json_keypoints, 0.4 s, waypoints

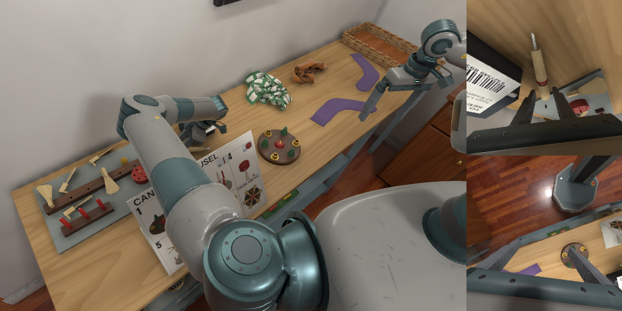R 501 -328 325, 0 0 -100, 0 100 0, 128. L 672 334 32, 3 58 -82, -100 5 0, 44. Base. Camera -1 299 885, 57 -17 -80, -18 -98 9
{"right": {"points": [501.3, -328.5, 445.0, 501.0, -402.5, 324.9, 501.1, -254.5, 325.0]}, "left": {"points": [668.5, 265.0, 130.1, 639.8, 335.7, 32.1, 703.5, 332.4, 31.9]}, "base": [0.0, 0.0, 0.000]}

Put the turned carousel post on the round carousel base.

{"right": {"points": [501.5, -327.7, 445.3, 501.3, -401.7, 325.4, 501.4, -253.7, 325.3]}, "left": {"points": [668.7, 275.0, 114.8, 640.3, 346.4, 17.2, 704.0, 343.1, 17.1]}}
